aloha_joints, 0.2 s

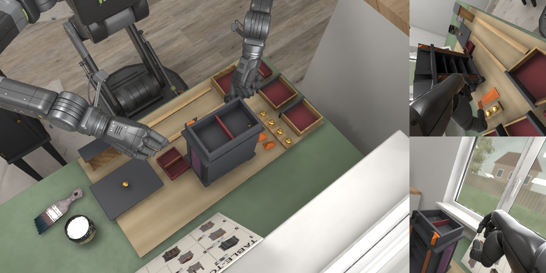R joints 109 58 -101 94 101 -19 15, 620 -189 1087, 35 50 -79, 80 29 53, 8, tips 17 29 106, 19 60 107, 6 44 68, -10 41 60, -20 38 55. L joints 111 42 -118 96 98 -39 -45, 562 164 908, 42 23 -88, -8 97 22, 28, tips 16 -17 108, 16 -77 108, 6 -43 74, -9 -40 66, -21 -39 59. Torso joints 253. Base. Camera 967 -324 1887, -34 26 -90, 59 81 1
[1.936, 0.729, -2.055, 1.676, 1.705, -0.676, -0.783, 0.29, 0.016, -0.017, 0.108, 0.016, -0.077, 0.108, 0.006, -0.043, 0.074, -0.009, -0.040, 0.066, -0.021, -0.039, 0.059, 1.902, 1.007, -1.764, 1.648, 1.755, -0.332, 0.265, 0.08, 0.017, 0.029, 0.106, 0.019, 0.060, 0.107, 0.006, 0.044, 0.068, -0.010, 0.041, 0.060, -0.020, 0.038, 0.055, 0.253, 0.000, 0.000, 0.000]

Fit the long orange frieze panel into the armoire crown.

[1.704, 0.685, -1.882, 1.380, 2.081, -0.817, -1.228, 0.30, 0.016, -0.017, 0.108, 0.016, -0.075, 0.107, 0.006, -0.043, 0.073, -0.010, -0.040, 0.065, -0.021, -0.039, 0.059, 1.898, 1.007, -1.764, 1.648, 1.756, -0.330, 0.261, 0.08, 0.017, 0.030, 0.106, 0.019, 0.059, 0.107, 0.006, 0.044, 0.068, -0.010, 0.041, 0.060, -0.020, 0.039, 0.055, 0.255, 0.000, 0.000, 0.000]
